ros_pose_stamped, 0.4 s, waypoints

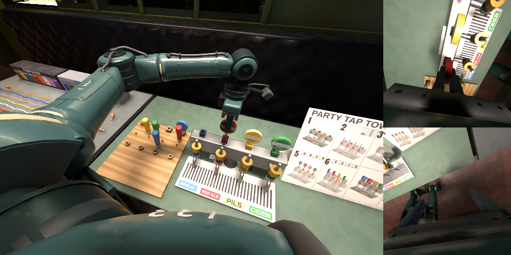R 309 -368 384, 0 0 -100, 0 -100 0, 110. L 488 133 217, 0 0 -100, -98 -19 0, 11. Base. Head 32 45. Camera 99 43 585, 60 37 -71, 52 -85 0
right_pose: {position: {x: 0.3093, y: -0.3680, z: 0.3839}, orientation: {x: 1.000, y: 0.000, z: 0.000, w: 0.000}}
right_gripper: {position: 0.1100}
left_pose: {position: {x: 0.4882, y: 0.1333, z: 0.2170}, orientation: {x: 0.771, y: -0.636, z: 0.001, w: 0.000}}
left_gripper: {position: 0.0111}
base: {forward: 0.0000, left: 0.0000, turn_left: 0.000}
head: {pan: 0.551, tilt: 0.786}

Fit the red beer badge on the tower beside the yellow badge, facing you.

right_pose: {position: {x: 0.3090, y: -0.3680, z: 0.3839}, orientation: {x: 1.000, y: 0.000, z: 0.000, w: 0.000}}
left_pose: {position: {x: 0.4884, y: 0.1335, z: 0.2060}, orientation: {x: 0.771, y: -0.636, z: 0.001, w: 0.000}}
left_gripper: {position: 0.0001}
base: {forward: -0.0002, left: -0.0001, turn_left: 0.000}
head: {pan: 0.550, tilt: 0.786}
